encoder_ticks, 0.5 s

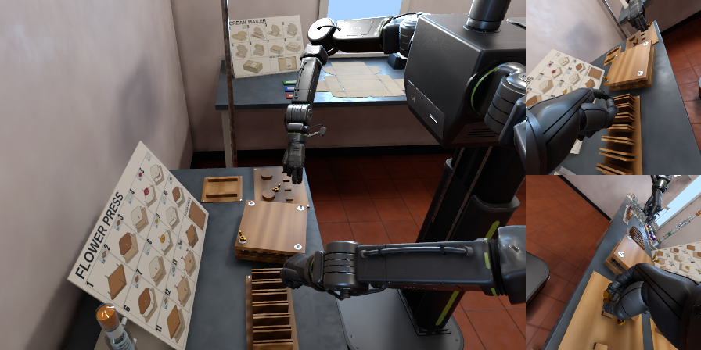R joints 76 52 -119 111 76 -21 -17, 394 -127 57, 0 0 -100, 24 97 0, 6, tips 12 29 104, 20 48 105, 5 48 105, -8 34 48, -18 35 44. L joints 90 74 -121 102 115 -30 -51, 454 309 123, 0 0 -100, -54 84 0, 0, tips 28 -66 79, 24 -93 101, 4 -33 54, -8 -32 50, -18 -31 46. Torso joints 764. Base. Camera 564 719 736, -6 -79 -61, -100 7 0
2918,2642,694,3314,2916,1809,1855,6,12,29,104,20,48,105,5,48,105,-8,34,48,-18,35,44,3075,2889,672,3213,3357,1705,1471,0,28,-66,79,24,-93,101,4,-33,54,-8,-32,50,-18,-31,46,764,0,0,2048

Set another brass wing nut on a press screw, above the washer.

2954,2470,809,3106,3232,1673,1605,0,13,38,102,19,43,103,5,44,104,-9,35,47,-18,35,44,3076,2890,672,3213,3358,1704,1471,0,28,-66,79,24,-93,101,5,-33,54,-8,-31,50,-18,-31,47,763,0,0,2048
